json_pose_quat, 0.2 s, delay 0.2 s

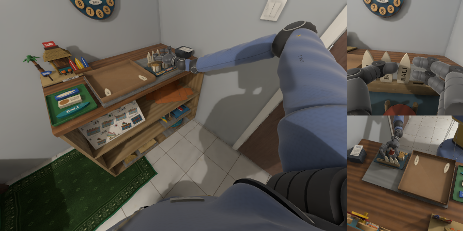R 1093 -128 110, 88 48 -1, 48 -88 2, 28, tips 0 -26 158, 15 24 160, -15 24 160. Base. Camera 134 -23 456, 65 -15 -74, -23 -97 0
{"arm": {"position": [1.093, -0.128, 0.110], "rotation": [0.167, -0.686, -0.183, -0.684], "gripper": 0.028, "thumb": [0.000, -0.026, 0.158], "index": [0.015, 0.024, 0.160], "middle": [-0.015, 0.024, 0.160]}, "base": [0.000, 0.000, 0.000]}

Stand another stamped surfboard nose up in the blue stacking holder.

{"arm": {"position": [1.068, -0.141, 0.134], "rotation": [0.149, -0.753, -0.200, -0.608], "gripper": 0.027, "middle": [-0.015, 0.025, 0.160]}}
